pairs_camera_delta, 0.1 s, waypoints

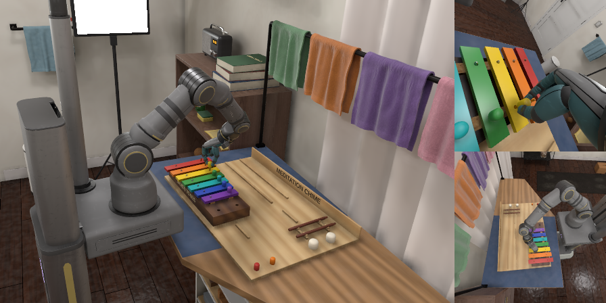R -63 42 1579, -5 90 44, -86 -26 44, 4, tips 13 29 104, 13 52 105, 6 38 53. Base. Camera 838, 4 -90 -44

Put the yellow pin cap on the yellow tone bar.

position x=-1 y=+13 z=+6 rotation rx=+0.3 ry=+0.4 rz=+0.4 grip=-4 thumb thumb_x=+1 thumb_y=+9 thumb_z=-3 index index_x=+2 index_y=-8 index_z=-3 middle middle_x=+0 middle_y=+0 middle_z=+0 | base forward=+1 left=+0 turn_left=+0.0
